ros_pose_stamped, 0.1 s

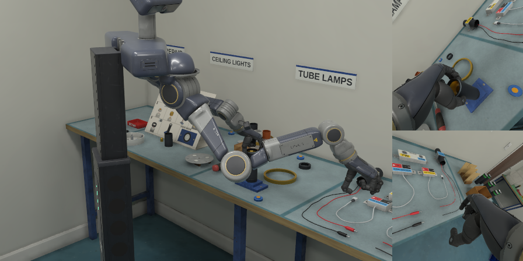R 585 -500 193, 0 1 -100, 92 -40 0, 34, tips 15 13 111, 15 81 112, 7 43 74, -10 40 66, -21 39 59. L 468 47 139, 1 2 -100, -99 -14 -1, 42, tips 15 -18 124, 24 -74 126, 6 -77 125, -10 -40 66, -22 -39 59. Base. Camera -346 -1639 858, 30 90 -31, 95 -32 0
right_pose: {position: {x: 0.5845, y: -0.4995, z: 0.1927}, orientation: {x: -0.836, y: -0.549, z: -0.001, w: 0.003}}
right_gripper: {position: 0.0344}
right_thumb: {thumb_x: 0.0154, thumb_y: 0.0128, thumb_z: 0.1107}
right_index: {index_x: 0.0149, index_y: 0.0809, index_z: 0.1116}
right_middle: {middle_x: 0.0066, middle_y: 0.0435, middle_z: 0.0741}
right_ring: {ring_x: -0.0100, ring_y: 0.0397, ring_z: 0.0659}
right_little: {little_x: -0.0210, little_y: 0.0390, little_z: 0.0591}
left_pose: {position: {x: 0.4676, y: 0.0473, z: 0.1387}, orientation: {x: -0.756, y: 0.655, z: 0.004, w: 0.010}}
left_gripper: {position: 0.0417}
left_thumb: {thumb_x: 0.0149, thumb_y: -0.0184, thumb_z: 0.1244}
left_index: {index_x: 0.0239, index_y: -0.0737, index_z: 0.1255}
left_middle: {middle_x: 0.0062, middle_y: -0.0765, middle_z: 0.1253}
left_ring: {ring_x: -0.0101, ring_y: -0.0402, ring_z: 0.0658}
left_little: {little_x: -0.0216, little_y: -0.0387, little_z: 0.0590}
base: {forward: 0.0000, left: 0.0000, turn_left: 0.000}

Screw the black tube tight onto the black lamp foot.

right_pose: {position: {x: 0.5847, y: -0.5004, z: 0.1922}, orientation: {x: -0.836, y: -0.549, z: -0.001, w: 0.003}}
right_gripper: {position: 0.0346}
right_thumb: {thumb_x: 0.0153, thumb_y: 0.0126, thumb_z: 0.1107}
right_index: {index_x: 0.0147, index_y: 0.0810, index_z: 0.1116}
right_middle: {middle_x: 0.0066, middle_y: 0.0435, middle_z: 0.0742}
right_ring: {ring_x: -0.0104, ring_y: 0.0398, ring_z: 0.0653}
right_little: {little_x: -0.0214, little_y: 0.0391, little_z: 0.0587}
left_pose: {position: {x: 0.4677, y: 0.0465, z: 0.1382}, orientation: {x: -0.714, y: 0.700, z: 0.004, w: 0.010}}
left_gripper: {position: 0.0250}
left_thumb: {thumb_x: 0.0159, thumb_y: -0.0374, thumb_z: 0.1204}
left_index: {index_x: 0.0229, index_y: -0.0637, index_z: 0.1235}
left_middle: {middle_x: 0.0065, middle_y: -0.0674, middle_z: 0.1227}
left_ring: {ring_x: -0.0101, ring_y: -0.0402, ring_z: 0.0631}
left_little: {little_x: -0.0206, little_y: -0.0397, little_z: 0.0560}
base: {forward: 0.0000, left: -0.0001, turn_left: 0.000}
